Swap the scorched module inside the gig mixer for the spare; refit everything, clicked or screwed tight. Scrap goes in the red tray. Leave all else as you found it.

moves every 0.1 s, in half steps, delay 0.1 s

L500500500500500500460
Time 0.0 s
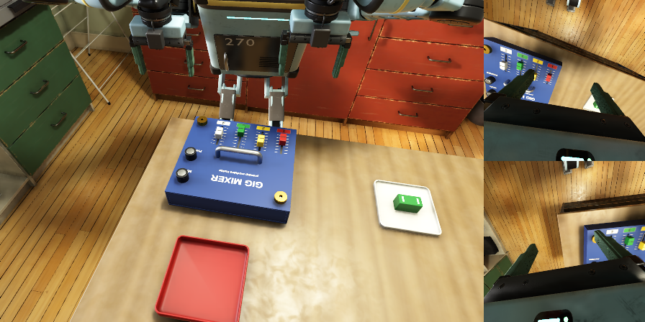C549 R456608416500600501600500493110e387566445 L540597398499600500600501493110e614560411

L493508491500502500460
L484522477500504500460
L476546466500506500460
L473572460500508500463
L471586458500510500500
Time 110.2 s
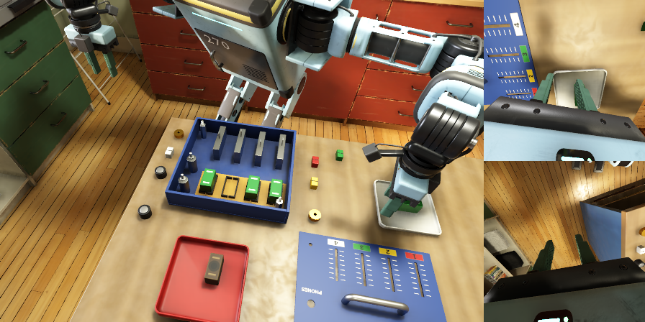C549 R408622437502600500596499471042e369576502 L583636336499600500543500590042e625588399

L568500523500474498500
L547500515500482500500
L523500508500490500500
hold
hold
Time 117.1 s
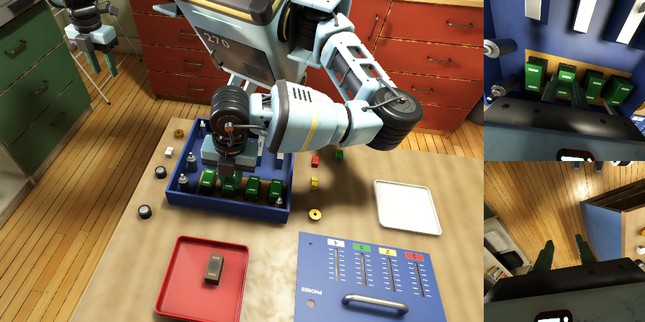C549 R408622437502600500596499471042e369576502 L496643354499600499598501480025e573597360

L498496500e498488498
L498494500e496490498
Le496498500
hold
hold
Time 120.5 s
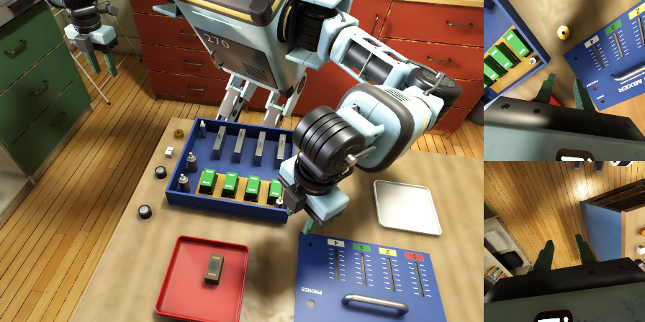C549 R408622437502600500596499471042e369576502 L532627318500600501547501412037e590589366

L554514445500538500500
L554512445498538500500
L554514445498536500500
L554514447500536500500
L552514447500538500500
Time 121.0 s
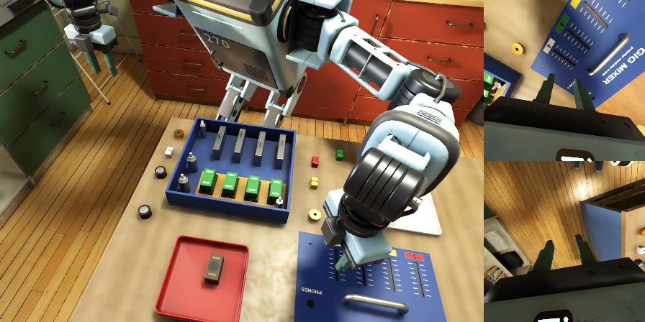C549 R408622437502600500596499471042e369576502 L546630304500600501518501402037e589590366

L552514445498538500500e479492490
L552514447498536500500
L541510456498530500500
L529508469498522500500
L516504482498512500500
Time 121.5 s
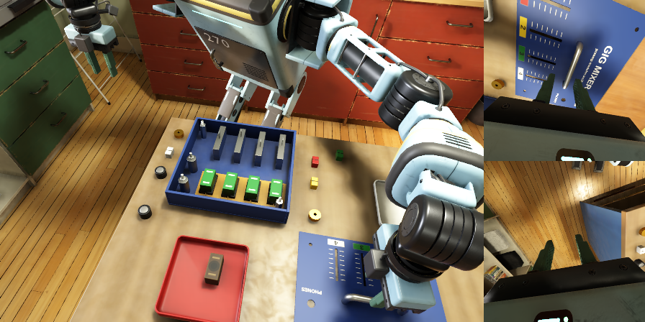C549 R408622437501600500596499471042e369575502 L559634291500600501485501401037e583589363

hold
hold
hold
hold
L498514500
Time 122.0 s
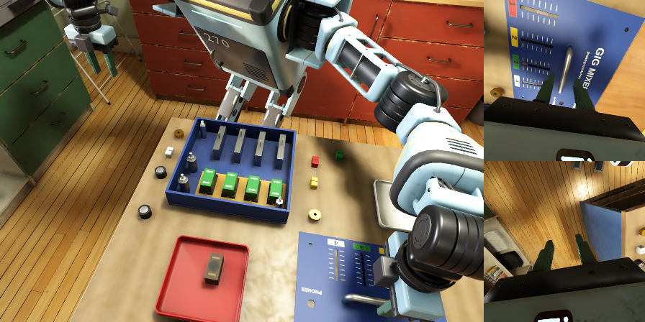C549 R408622437502600500596499471042e369575502 L561635288500600500480500402037e581589362

L498528502502500498500
L498536502
L498536500
L500532500
L500526500
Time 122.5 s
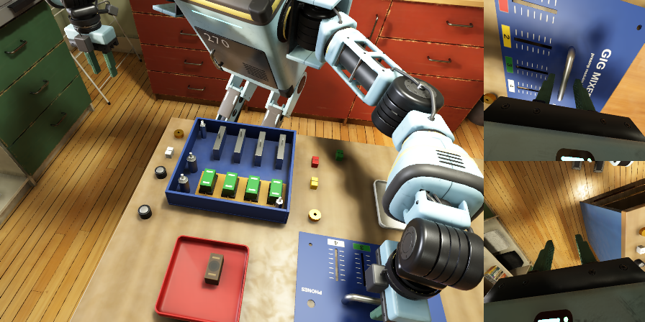C549 R408622437502600500596499471042e369575502 L561642288501600501480501402037e581591362

L500516500
hold
hold
hold
L502500500500500500463
hold
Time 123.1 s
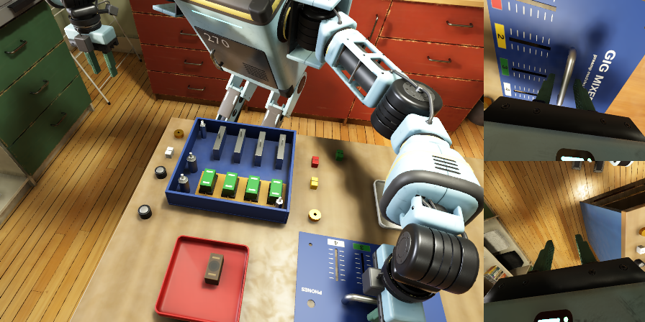C549 R408622437502600500596499471042e369575502 L561645289501600501480501402028e581593362

L500500500
hold
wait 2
L498488500
L498464500
L498436502
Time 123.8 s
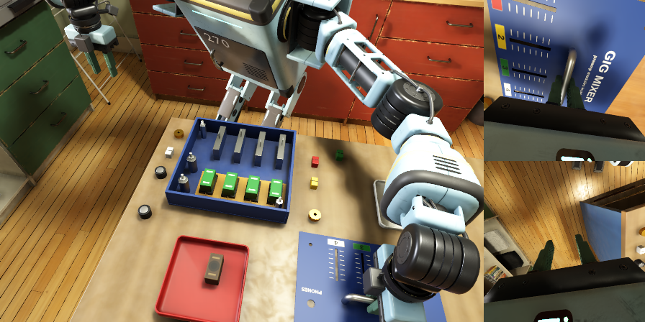C549 R408622437502600500596499471042e369575502 L561645288501600501480501402011e581593362

L498416504
L486412519
L468418541e527472511
L451434563e540484518
L439454580e540496518
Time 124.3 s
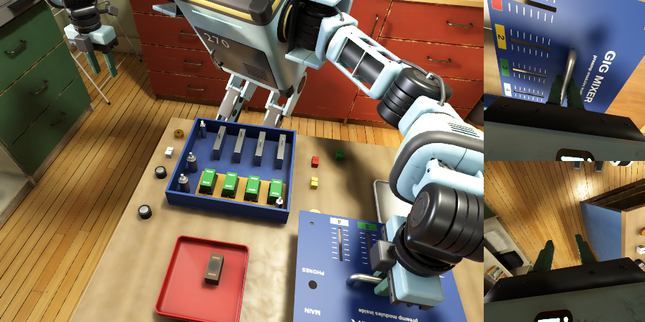C549 R408622437502600500596499471042e369575502 L558625293501600501480501402011e583586363

L433472587e535498516
L430484589
L430492591
L430496591
L428502589
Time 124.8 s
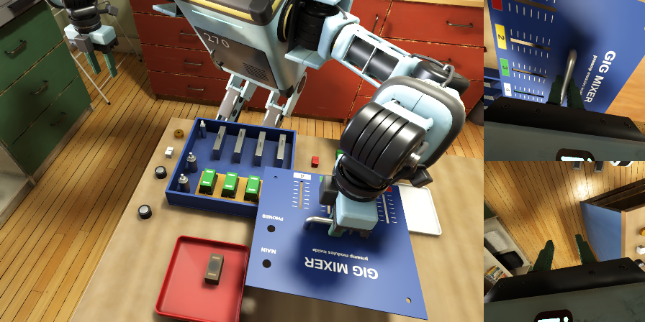C549 R408622437502600500596499471042e369575502 L540618315501600500480501402011e592586367

L428504589
L428508591
L428508589e481498490
L428510589500500500500e473494487
L428510589
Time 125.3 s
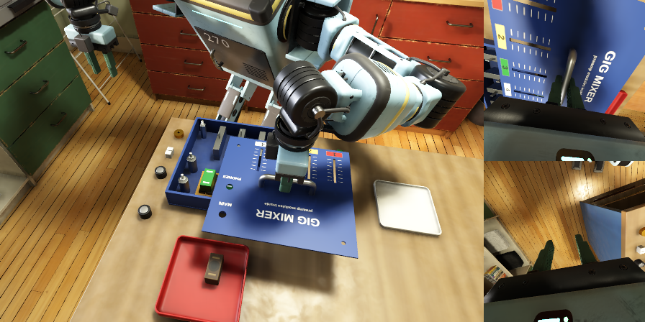C549 R408622437502600500596499471042e369575502 L519620341501600501480501402011e588586365

L430512589
L430512589
L438510578
L454506559
L472502535
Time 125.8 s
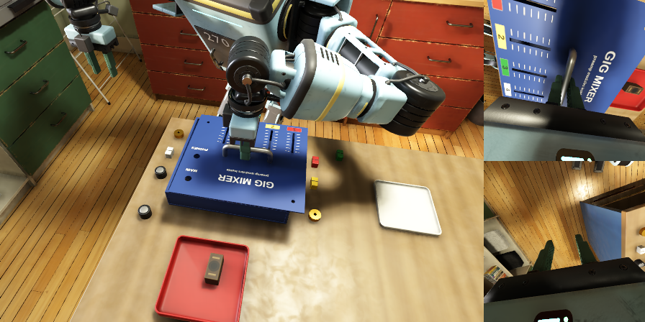C549 R408622437502600500596499471042e369575502 L503623362501600500481500402011e577588361

L488500515
hold
hold
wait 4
L500498502
L500504504504500498500
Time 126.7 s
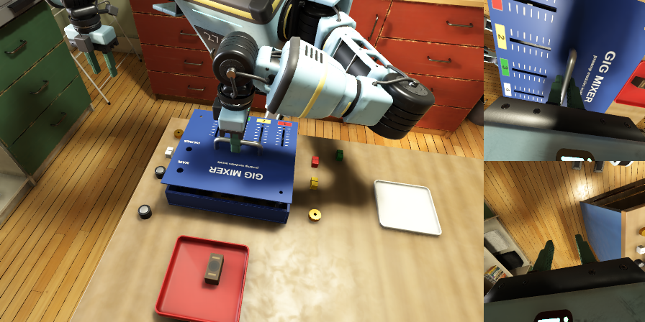C549 R408622437502600500596499471042e369575502 L499624366501600501480501402011e574588360

L502508504
L502508504504500500500
L500506502502500500500
L500506500e500494500
L500508500
